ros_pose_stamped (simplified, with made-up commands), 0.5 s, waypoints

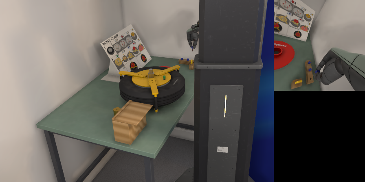R 697 168 891, 1 0 -100, 80 61 1, 1, tips 19 42 148, 21 71 150, 8 54 75, -13 51 68. Base. Camera -1329 93 1647, 86 21 -47, 19 -98 -8
pose: {position: {x: 0.6967, y: 0.1678, z: 0.8906}, orientation: {x: 0.444, y: 0.896, z: 0.002, w: 0.003}}
gripper: {position: 0.0011}
thumb: {thumb_x: 0.0193, thumb_y: 0.0422, thumb_z: 0.1485}
index: {index_x: 0.0213, index_y: 0.0712, index_z: 0.1501}
middle: {middle_x: 0.0082, middle_y: 0.0538, middle_z: 0.0754}
ring: {ring_x: -0.0134, ring_y: 0.0513, ring_z: 0.0677}
base: {forward: 0.0000, left: 0.0000, turn_left: 0.000}

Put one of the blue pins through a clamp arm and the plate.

pose: {position: {x: 0.5965, y: 0.2044, z: 0.9464}, orientation: {x: 0.383, y: 0.924, z: -0.002, w: 0.001}}
gripper: {position: 0.0000}
thumb: {thumb_x: 0.0223, thumb_y: 0.0542, thumb_z: 0.1454}
index: {index_x: 0.0233, index_y: 0.0586, index_z: 0.1465}
middle: {middle_x: 0.0082, middle_y: 0.0538, middle_z: 0.0753}
base: {forward: 0.0001, left: 0.0000, turn_left: 0.000}
